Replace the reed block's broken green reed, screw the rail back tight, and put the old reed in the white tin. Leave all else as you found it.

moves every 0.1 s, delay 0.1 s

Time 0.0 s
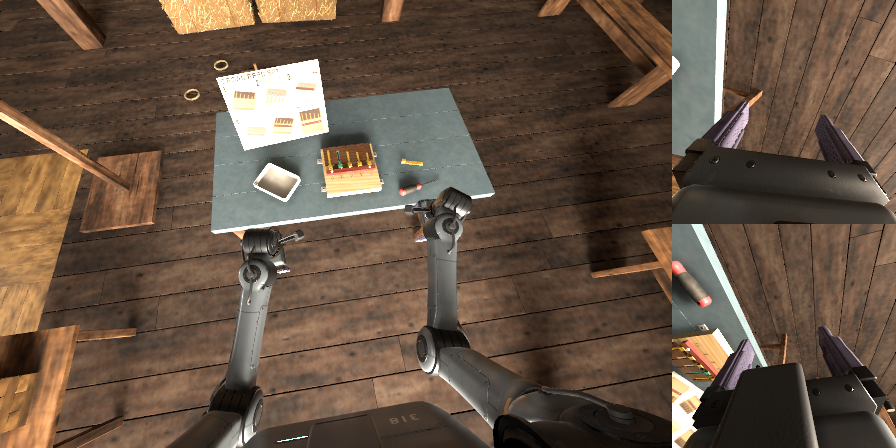C569 R569698321488599509512511401094e557651228 L453700295506599509522508403094e446653199 E492569

hold
B500500502
B500500509
B501500518
B501500527
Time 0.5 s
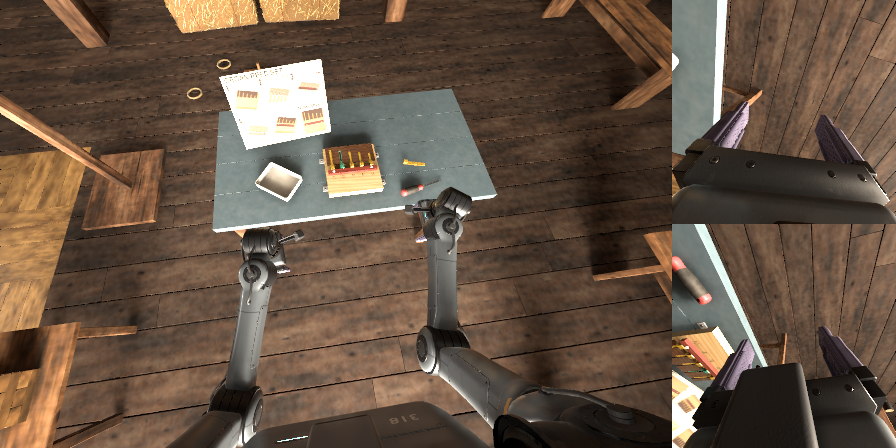C569 R569698320488599509512511401094e557651228 L454700295506599509522508403094e446653200 E492569

B501500536
B501500544
B502500551
B502500557
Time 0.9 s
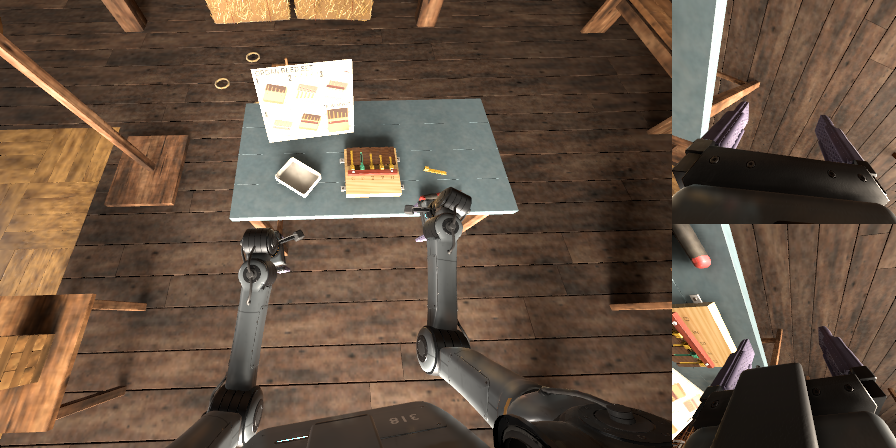C569 R569698320488599509512511401094e558651227 L453700295506599509522508403094e446653200 E492569

B502500564
B502499569
B502499573
B502499576
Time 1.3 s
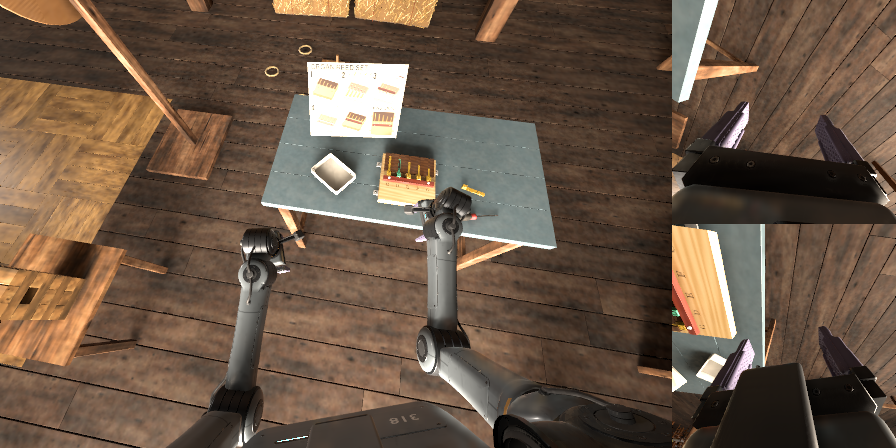C569 R568698320488599509512511401094e558651226 L453700295506599509522508403094e446653201 E492569

B503499579
B503499580
B503499580
B502499579
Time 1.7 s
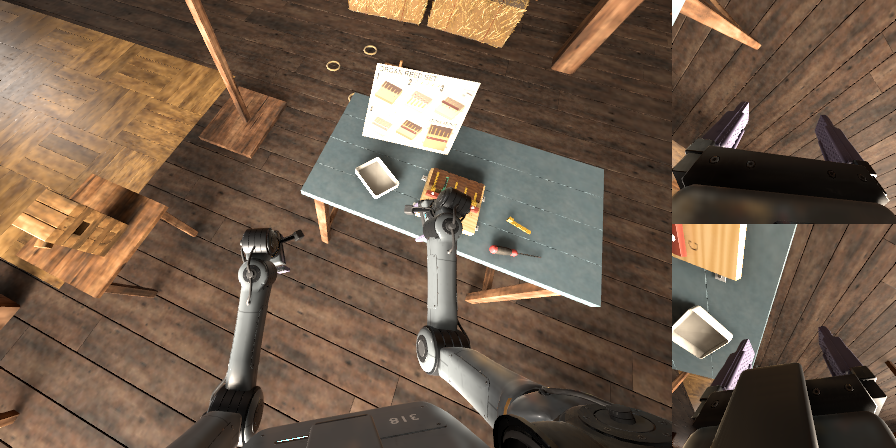C569 R569698321488599509512511401094e558651226 L453700295506599509522508403094e446653201 E492569

B502499577
B502499575
B502498572
B502498567
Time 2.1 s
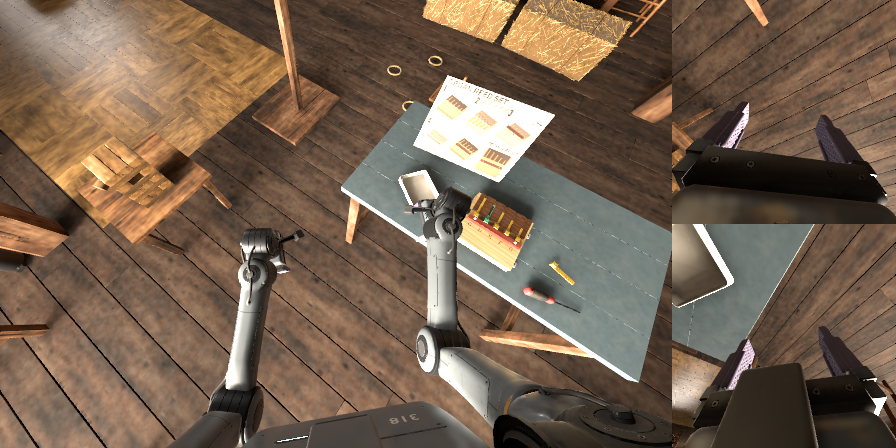C569 R568698321488599509512510401094e558651226 L453700295506599509522508403094e446653201 E492569

B502499561
B502499554
B502499547
B501500540
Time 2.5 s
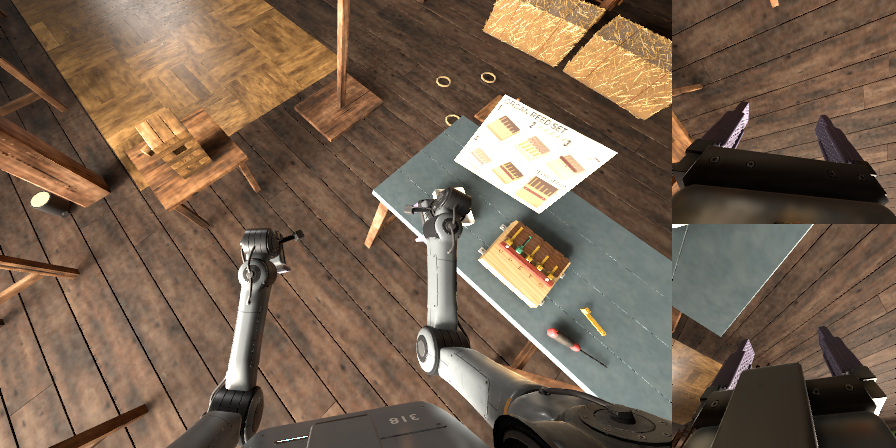C569 R568698321488599509512510401094e558651227 L453700295506599509522508403094e446653200 E492569

B501500532
B501500523
B500499514
B500500506
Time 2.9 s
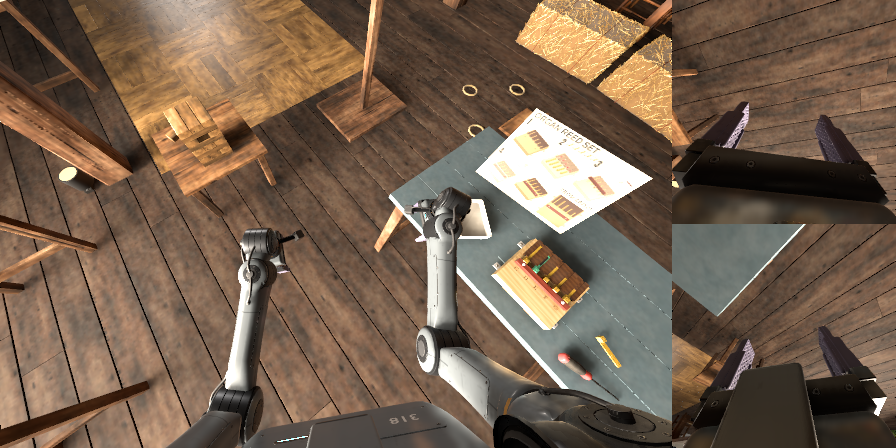C569 R568698321488599509512511401094e557651228 L453700295506599509522508403094e446653199 E492569

hold
hold
hold
hold
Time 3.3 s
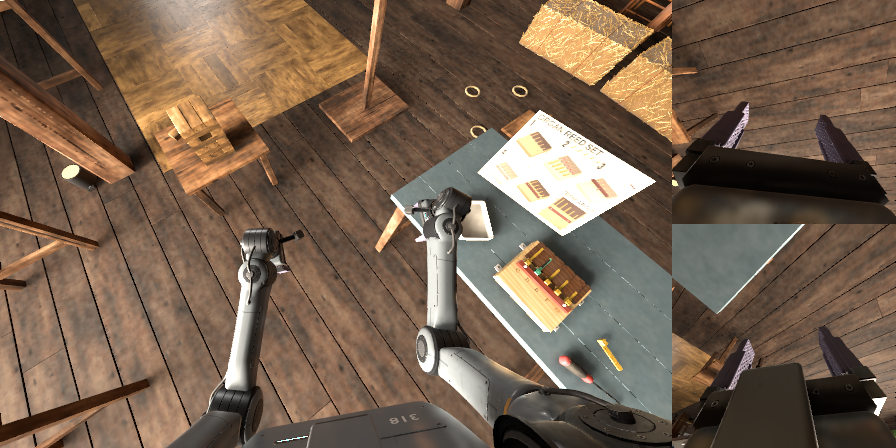C569 R568698321488599509512511401094e557651228 L453700295506599509522508403094e446653199 E492569

E493499
E473494
E443487
E410480
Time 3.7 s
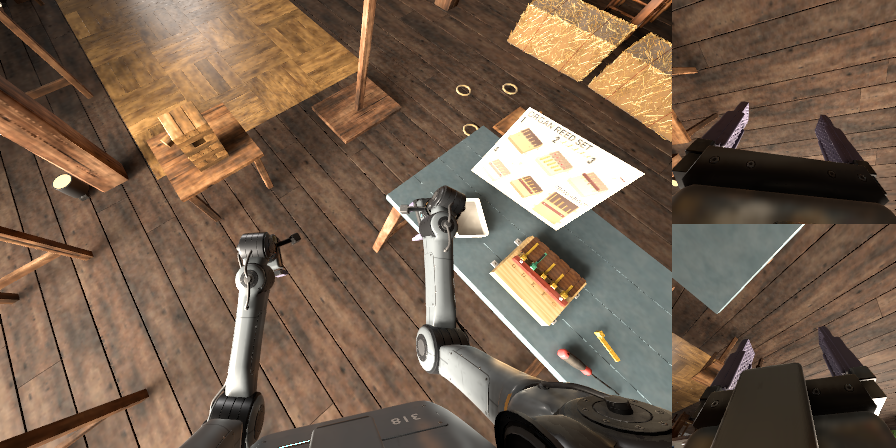C568 R563698325487599508518511402094e557652231 L450700291505599510528508404094e448653196 E488568

E382474
E362470
E353468
E354469
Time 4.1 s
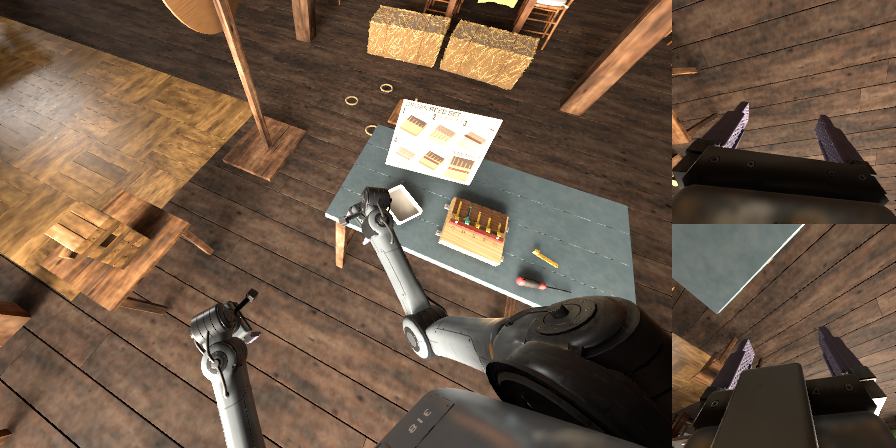C562 R509700343485599501564511424094e549654259 L426702258500599511571508430094e472655174 E459561

E367471
E390476
E421483
hold
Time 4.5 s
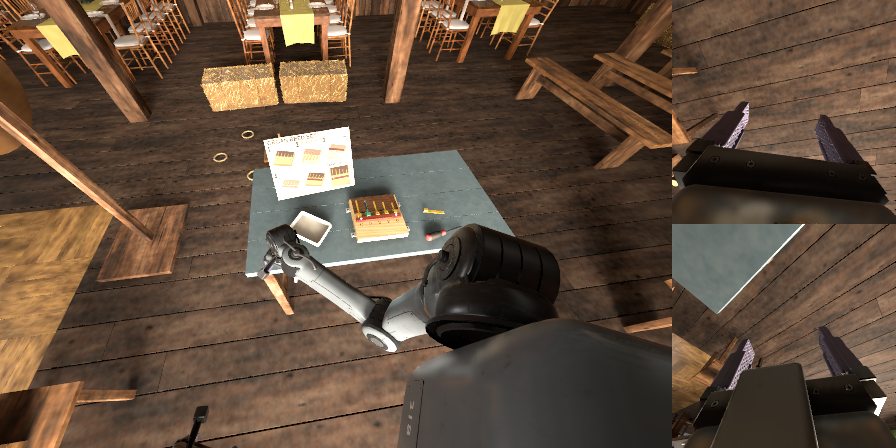C555 R446703329487599493595511470094e526656280 L422705214494599509597508479094e505658167 E426554

hold
hold
hold
hold
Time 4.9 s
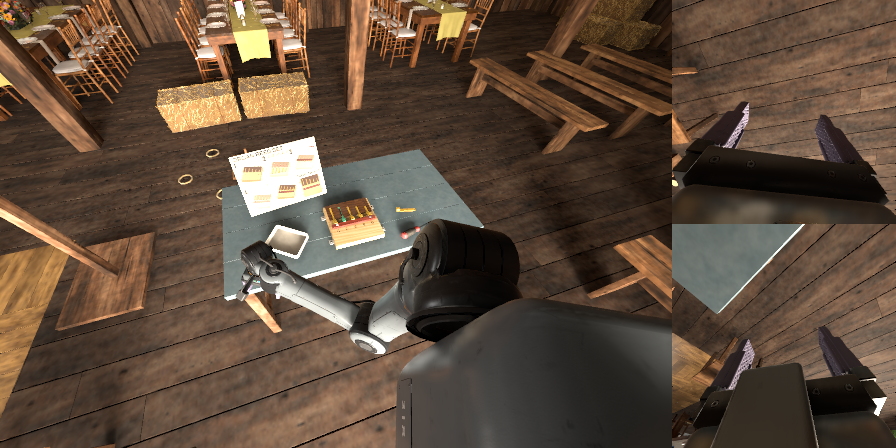C554 R436703323487599491597511480094e520657283 L424705206493599509599508489094e512659168 E420553

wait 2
R504500508502496500460
R510499520506492501460
R518498536510485501460
R525498550514479500463
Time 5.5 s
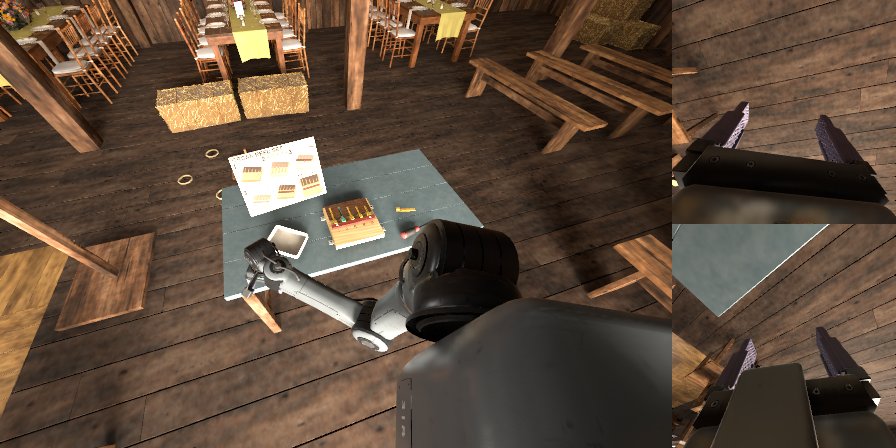C554 R439703329487599496599512490080e522657284 L424705206493599509599508489094e512659168 E420553

R530498557516476499500
R534497558517475497500
R537496557517475494500
R540496555516475492500
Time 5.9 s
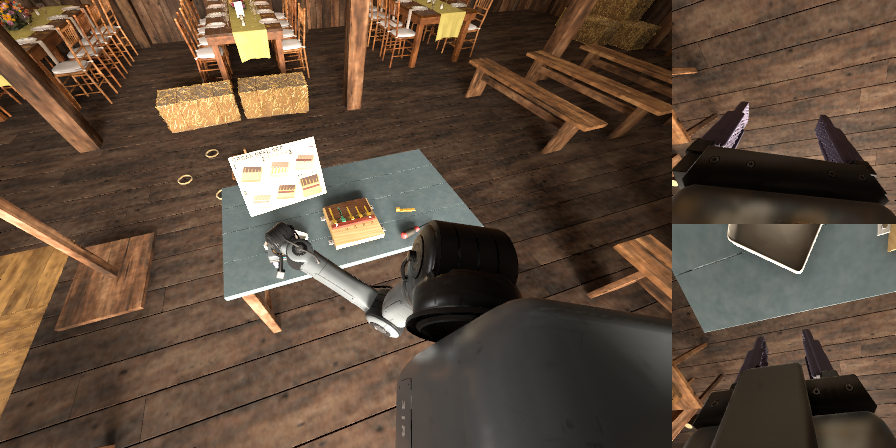C554 R453702354489598516595506529050e531658292 L424705206493599509599508489094e512659168 E420553

R544496552515475489500
R548497548514476486500
R551497545512477483500
R554496542511478481500
